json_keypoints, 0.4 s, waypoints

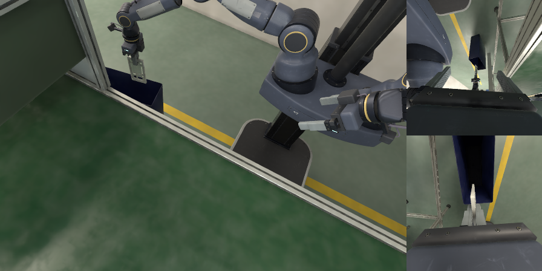R 176 -788 713, 0 1 -100, -98 -22 0, 6. L 312 -67 1022, -16 -59 -79, 96 -26 0, 110. Camera 810 -210 1503, -49 -15 -86, -47 88 12
{"right": {"points": [176.8, -788.8, 832.7, 189.2, -785.1, 712.7, 163.5, -790.8, 712.7]}, "left": {"points": [330.8, 4.6, 1116.2, 374.3, -83.7, 1021.7, 248.9, -49.6, 1021.5]}}

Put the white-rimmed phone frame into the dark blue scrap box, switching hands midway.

{"right": {"points": [162.6, -795.4, 748.8, 172.6, -793.4, 628.8, 152.4, -797.9, 628.8]}, "left": {"points": [331.2, 4.5, 1110.4, 374.5, -83.8, 1015.8, 249.2, -49.6, 1015.7]}}
